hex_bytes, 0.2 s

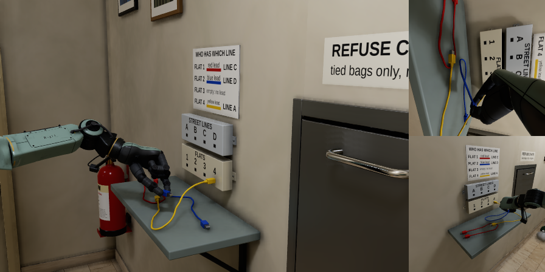R -121 355 1099, 56 67 -48, 71 -9 69, 1, tips 18 41 149, 21 70 150, 8 54 76, -13 52 67. Camera 434, 0 18 98, 100 0 0

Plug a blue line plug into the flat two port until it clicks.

83788879566384567DFFF800800800800800800800800800800800800
